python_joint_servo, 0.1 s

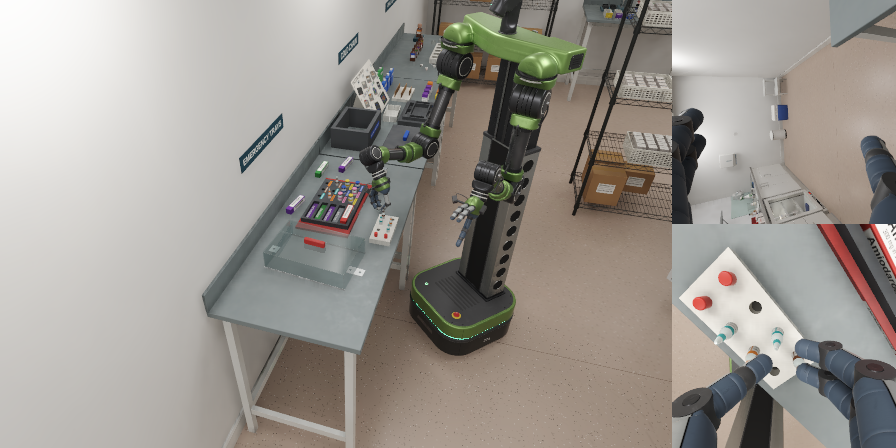R joints -12 16 92 41 -104 102, 537 -56 116, 0 -1 -100, 20 -98 1, 19, tips 0 -18 145, 12 18 146, -12 17 147. L joints 25 0 135 -1 -104 -2, 528 431 317, 86 40 -33, -31 -11 -94, 126, tips 0 75 145, 12 -74 147, -12 -74 147. Torso joints 736. Base. Camera 1481 1421 1364, -35 -71 -61, -89 45 -2
right.servo_j([-0.205, 0.288, 1.603, 0.711, -1.815, 1.786])
right.gripper.move(0.019)
right.move_thumb(0.000, -0.018, 0.145)
right.move_index(0.012, 0.018, 0.146)
right.move_middle(-0.012, 0.017, 0.147)
left.servo_j([0.436, -0.007, 2.361, -0.017, -1.812, -0.028])
left.gripper.move(0.126)
left.move_thumb(0.000, 0.075, 0.145)
left.move_index(0.012, -0.074, 0.147)
left.move_middle(-0.012, -0.074, 0.147)
torso.move(0.736)
base.move(0.000, 0.000, 0.000)

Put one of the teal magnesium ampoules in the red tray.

right.servo_j([-0.227, 0.277, 1.574, 0.714, -1.780, 1.762])
right.move_index(0.012, 0.017, 0.146)
